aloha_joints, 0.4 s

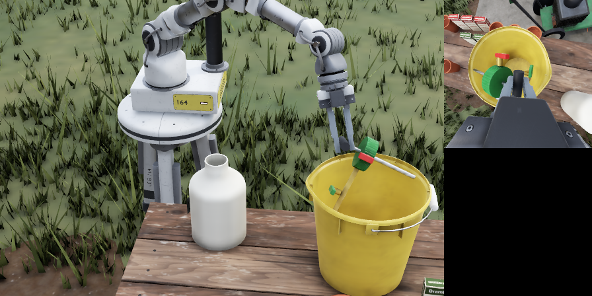R joints -46 48 8 55 -18 53 52, 519 536 1043, 38 22 -90, 14 -97 -18, 21. Torso joints 275. Camera 1863 456 1888, -83 -13 -54, -14 99 -3
[-0.810, 0.846, 0.133, 0.954, -0.317, 0.933, 0.906, 0.26, 0.275]

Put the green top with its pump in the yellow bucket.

[-0.809, 0.958, 0.107, 0.976, -0.304, 0.826, 0.976, 0.00, 0.275]
